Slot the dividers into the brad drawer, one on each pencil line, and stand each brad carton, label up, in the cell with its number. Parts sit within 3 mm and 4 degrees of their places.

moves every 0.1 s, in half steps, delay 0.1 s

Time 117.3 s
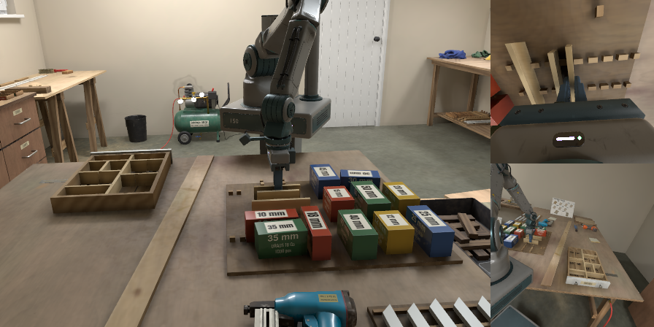C520 R518615509500600500495500600008e544490559

R492420503500496500500
R468422516500486500500
R439438531500474500500
R417462538501466498500e448458517
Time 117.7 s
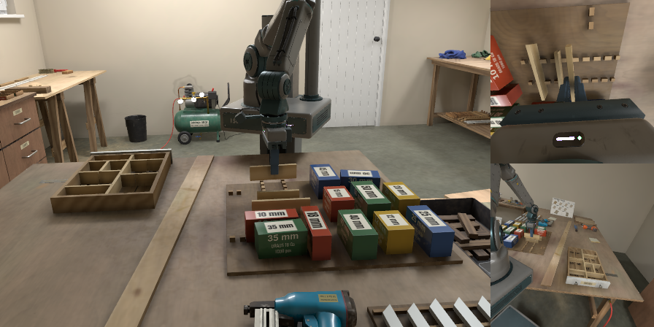C520 R514600511500600500489500599008e542480566

R412482540500462500500e443470508
R414496541500462500500
R413498543500462500500
R410498544502464501500
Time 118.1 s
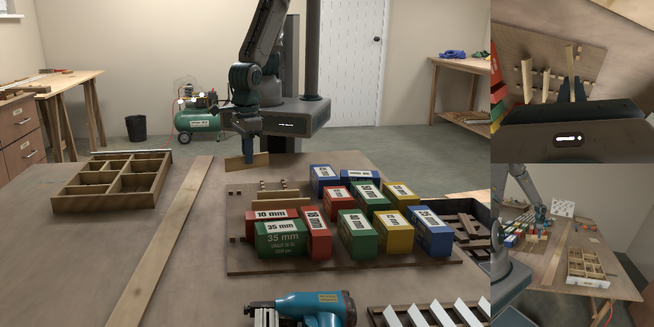C520 R496596519500600500462500593008e530473568

R411500542502464501500
R412500540500462500500
R411500542500462500500
R411498542500462500500
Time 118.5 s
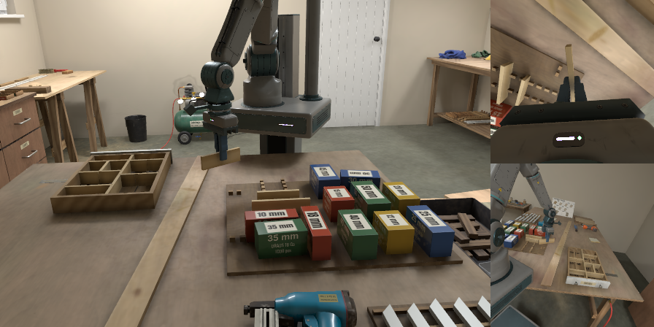C520 R477596528500600500439500579008e515469570

R412498540500462500500
R413500543500462500500
R413500543500464500500
R413500543500464500500
